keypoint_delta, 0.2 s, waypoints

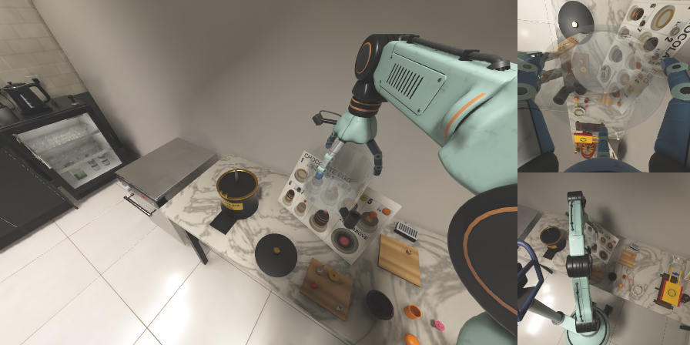R 233 313 377, 0 100 -1, 82 0 57, 142, tips 0 -92 140, 77 44 141, -78 44 141. Base. Camera 744, 0 68 74, 100 0 0

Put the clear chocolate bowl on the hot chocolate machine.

R500499499500499500500499500t499539509i469475508m534472508 B505569500
